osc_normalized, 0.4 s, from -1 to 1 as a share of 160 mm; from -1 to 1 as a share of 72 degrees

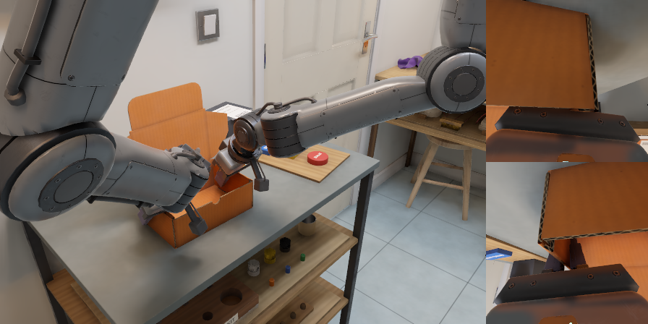R 434 -109 39, 57 -14 -81, 13 99 -8, 16. L 461 92 31, 65 -1 -76, 12 99 9, 16. Base. Camera -131 468 522, 58 -66 -48, -76 -65 -2

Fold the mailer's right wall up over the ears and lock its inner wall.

[-0.013, 0.002, -0.094, 0.001, -0.019, 0.001, 0.79, 0.000, 0.000, 0.000, 0.000, 0.000, 0.000, 0.78, 0.000, 0.000, 0.000]
